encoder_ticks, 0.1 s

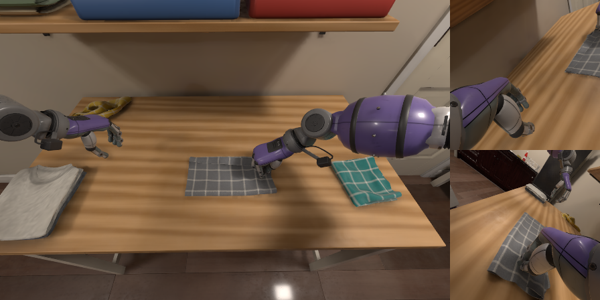R joints 107 46 -114 93 122 -37 -68, 459 -116 820, 0 2 -100, 0 100 2, 0, tips 14 45 124, 22 49 125, 4 46 125, -13 47 122. L joints 83 78 -73 106 77 -41 5, 493 329 903, 0 0 -100, -91 42 0, 31, tips 15 -24 125, 21 -70 126, 4 -70 125, -12 -71 122. Torso joints 439. Base. Head 0 52. Camera 159 0 1316, 62 0 -78, 0 -100 0
3267,2570,747,3110,3442,1632,1279,0,14,45,124,22,49,125,4,46,125,-13,47,122,2994,2940,1216,3257,2926,1583,2101,31,15,-24,125,21,-70,126,4,-70,125,-12,-71,122,439,0,0,2048,2049,2634

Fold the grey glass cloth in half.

3284,2572,746,3125,3428,1624,1308,0,18,71,110,19,31,116,5,38,120,-13,47,122,2992,2939,1215,3255,2925,1585,2101,31,15,-24,125,21,-70,126,4,-70,125,-12,-71,122,440,0,0,2048,2048,2634
